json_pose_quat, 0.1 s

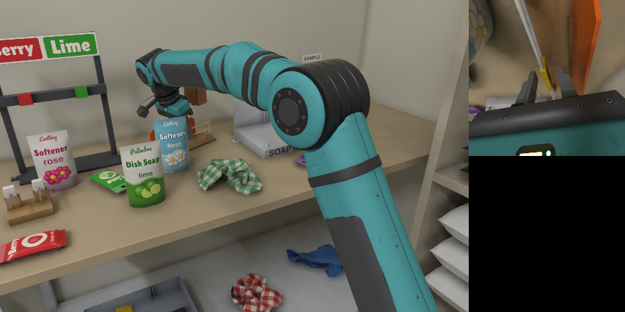R 922 156 55, 14 -31 -94, 91 41 0, 35. Base. Camera -64 383 457, 84 -33 -43, -38 -93 -2
{"arm": {"position": [0.922, 0.156, 0.055], "rotation": [0.144, 0.537, 0.826, -0.093], "gripper": 0.035}, "base": [0.000, 0.000, 0.000]}

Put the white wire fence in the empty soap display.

{"arm": {"position": [0.922, 0.155, 0.056], "gripper": 0.000}}
